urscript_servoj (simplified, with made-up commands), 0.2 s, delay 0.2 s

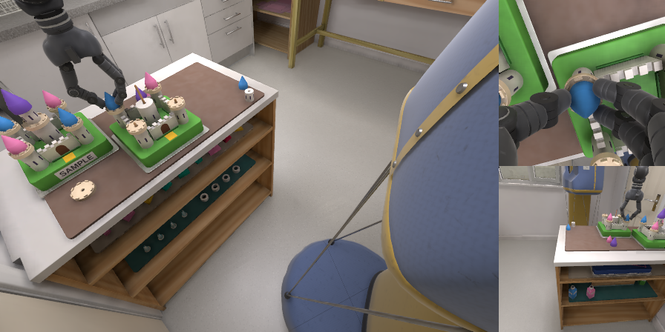R joints 103 13 -116 81 -70 16 -76, 861 -2 955, -1 -1 -100, -59 -81 2, 21, tips 0 -22 177, 15 20 178, -15 23 178. Torso joints 738. Camera 250 279 1305, 32 -52 -79, -89 -45 -6
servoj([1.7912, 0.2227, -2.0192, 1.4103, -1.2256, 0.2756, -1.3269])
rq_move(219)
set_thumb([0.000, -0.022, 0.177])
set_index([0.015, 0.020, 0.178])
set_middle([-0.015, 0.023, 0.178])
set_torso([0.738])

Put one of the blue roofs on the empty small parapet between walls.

servoj([1.7905, 0.2221, -2.0198, 1.4079, -1.2250, 0.2760, -1.3285])
rq_move(213)
set_thumb([0.000, -0.024, 0.177])
set_index([0.015, 0.023, 0.178])
set_middle([-0.015, 0.026, 0.178])
